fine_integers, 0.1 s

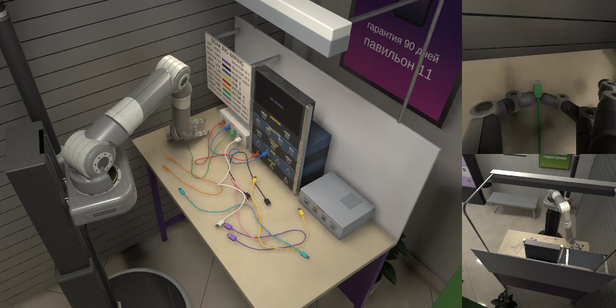R 460 548 13, 15 70 -70, 99 -7 14, 9, tips 0 -18 158, 30 114 166, 0 14 160, -30 115 165. Camera 146 -994 1338, 25 68 -69, 94 -35 0
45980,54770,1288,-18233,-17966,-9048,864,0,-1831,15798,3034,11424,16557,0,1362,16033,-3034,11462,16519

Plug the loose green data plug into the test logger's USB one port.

46029,54701,2890,-18000,-17647,-9284,0,0,-1172,15473,3034,10624,17057,0,243,15508,-3034,10662,17019
